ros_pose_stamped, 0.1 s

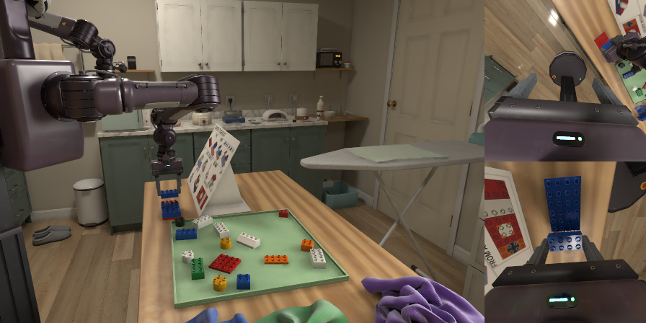R 424 -144 67, 0 -1 -100, -73 68 0, 63. L 370 67 370, 0 0 -100, 0 -100 0, 110. Base. Camera -440 -956 497, 84 48 -27, 49 -87 -1
right_pose: {position: {x: 0.4240, y: -0.1443, z: 0.0665}, orientation: {x: 0.398, y: -0.917, z: 0.003, w: 0.001}}
right_gripper: {position: 0.0625}
left_pose: {position: {x: 0.3703, y: 0.0671, z: 0.3698}, orientation: {x: -1.000, y: 0.000, z: 0.001, w: 0.001}}
left_gripper: {position: 0.1100}
base: {forward: 0.0000, left: 0.0000, turn_left: 0.000}

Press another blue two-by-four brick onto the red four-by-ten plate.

right_pose: {position: {x: 0.4280, y: -0.1359, z: 0.0519}, orientation: {x: 0.388, y: -0.922, z: 0.002, w: 0.002}}
right_gripper: {position: 0.0545}
left_pose: {position: {x: 0.3700, y: 0.0668, z: 0.3695}, orientation: {x: -1.000, y: 0.000, z: 0.000, w: 0.000}}
base: {forward: -0.0001, left: 0.0000, turn_left: 0.000}
